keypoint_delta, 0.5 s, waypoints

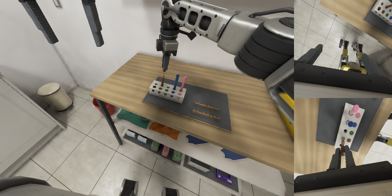R 83 250 439, 0 100 0, 9 0 -100, 13. L -168 80 265, 0 100 0, 99 0 -16, 110. Base. Camera 419, 0 73 69, 100 0 0

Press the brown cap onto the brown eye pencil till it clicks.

R499534500502499487500499513 L500500501501501499501501499 B500500500
